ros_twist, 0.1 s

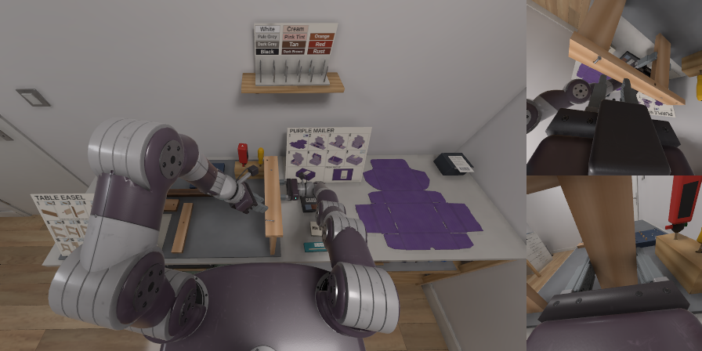R 531 -53 122, 1 100 -1, 100 -1 1, 70. L 356 -2 299, 11 -59 -80, 92 36 -14, 28. Base. Head -1 53. Camera 18 -2 919, 60 -1 -80, -2 -100 0

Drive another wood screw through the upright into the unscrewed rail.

right_twist: {linear: {x: 0.000, y: 0.000, z: 0.000}, angular: {x: 0.00, y: 0.00, z: 0.00}}
right_gripper: {position: 0.059}
left_twist: {linear: {x: -0.082, y: -0.010, z: 0.006}, angular: {x: 0.02, y: -0.40, z: -1.04}}
left_gripper: {position: 0.024}
cmd_vel: {linear: {x: 0.000, y: 0.000}, angular: {z: 0.00}}
head: {pan: 0.00, tilt: 0.00}
